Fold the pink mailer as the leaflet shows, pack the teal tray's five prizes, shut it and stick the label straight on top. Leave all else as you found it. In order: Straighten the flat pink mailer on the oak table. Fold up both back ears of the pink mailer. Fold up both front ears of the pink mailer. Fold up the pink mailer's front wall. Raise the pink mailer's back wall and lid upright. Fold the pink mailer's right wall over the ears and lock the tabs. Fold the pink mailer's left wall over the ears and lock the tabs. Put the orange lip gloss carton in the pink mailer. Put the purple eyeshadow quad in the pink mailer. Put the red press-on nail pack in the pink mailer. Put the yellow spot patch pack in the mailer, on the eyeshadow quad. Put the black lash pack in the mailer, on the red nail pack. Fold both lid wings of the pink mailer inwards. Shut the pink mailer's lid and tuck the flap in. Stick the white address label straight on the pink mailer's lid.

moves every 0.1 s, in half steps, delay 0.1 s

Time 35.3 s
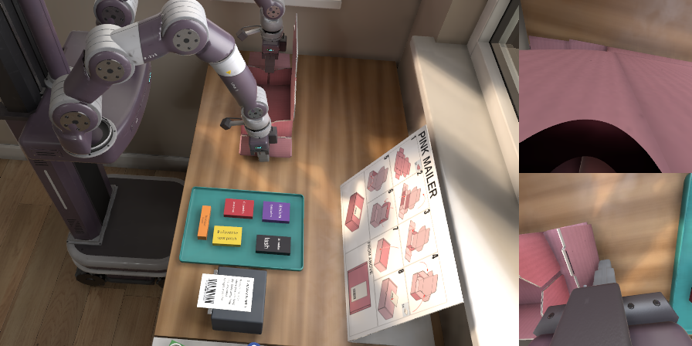C553 R513755454514599507496508400000e469639443 L517742531501600500494500400000e470633529

R500470510524500498500e492480474 Le504510500
R502464512528502498500
R502460512532500498500
R502460510534500498520
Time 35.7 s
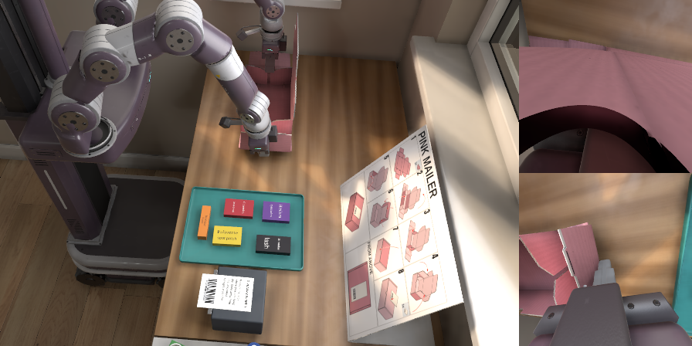C553 R513750455515596522496523403000e467636439 L517742531501600500494501400000e470633529

R500470512536500499500
R500478514538500499536
R500486514538500499500
R500490516538500499525
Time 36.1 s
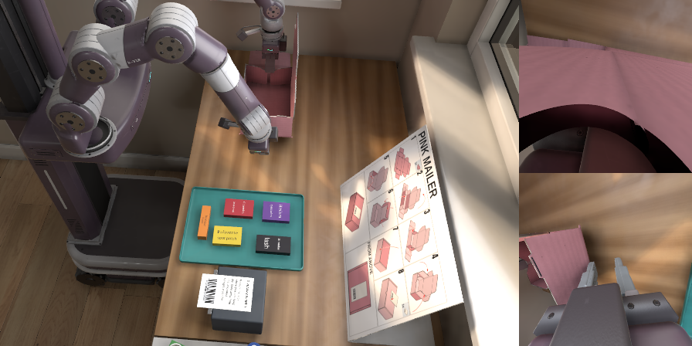C553 R513743458516587546496547412045e465636431 L517742531501600500494500400000e470633529

R502488524532500498500
R502484532522502496500 L494516502
R505482544510508490500
R505484556498514484500
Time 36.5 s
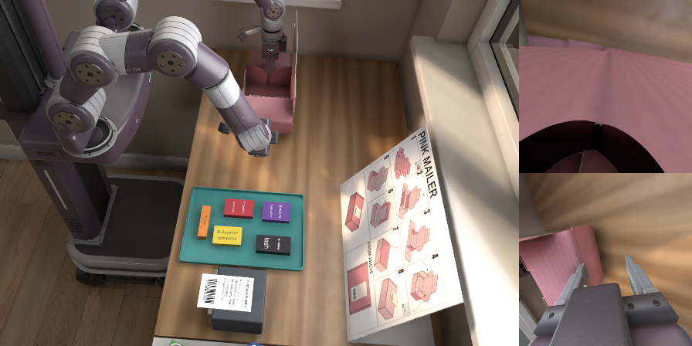C553 R514740463518574565497566425070e465639429 L517742531501600500494500400000e470633529

R505482568482512486500
R503484572468508492492
R503502562462506491500
R503524542462506489493
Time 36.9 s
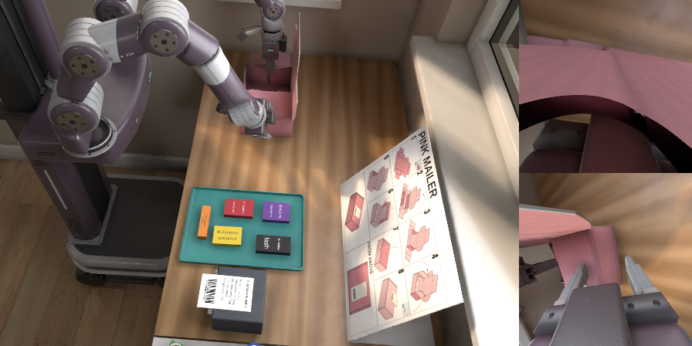C553 R515737477530580551497555416062e459634442 L517742531501600500494500400000e470633529

R502538518462506487500
R500542500462508485490
R496540488460506485500
R494534482460504487482
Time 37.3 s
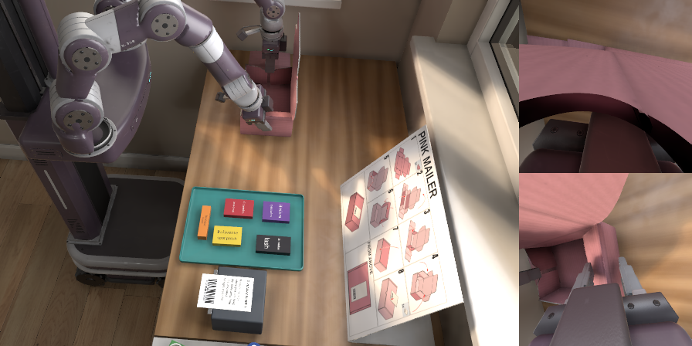C553 R516744480539587531496535406048e457637449 L517742531501600500494500400000e470633529

R496524478460502487500 L494514502
R496518474460502487486 L494512502
R496520480466502492500 L494510502
R496524486476502496497 L496510500
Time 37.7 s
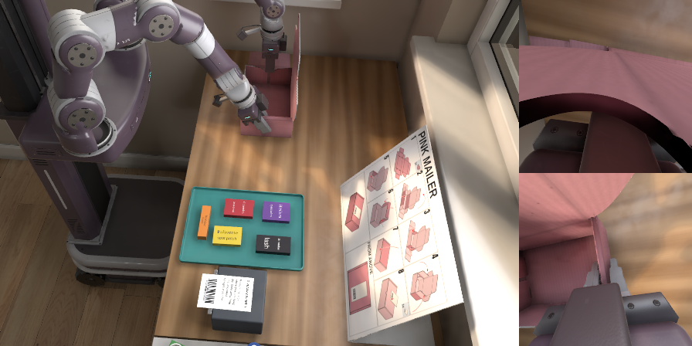C553 R515748478548588506497509400018e452642456 L517742531501600500494500400000e470633529

R498520492486500498500
R498514494492500500492
R498510494496500500492e500512502 Le504504500
R498510496496502502493e500510502
